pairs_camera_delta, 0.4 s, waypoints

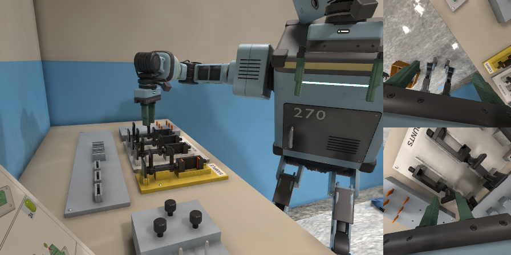R -158 -24 884, -3 96 27, -33 24 -91, 34. L 270 -68 462, -2 96 27, -87 -15 47, 110. Base. Camera 300, 2 -96 -27

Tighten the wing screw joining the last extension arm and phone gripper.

R: rotation rx=+0.3 ry=-10.1 rz=-2.8 grip=-34 | L: position x=+0 y=+0 z=+0
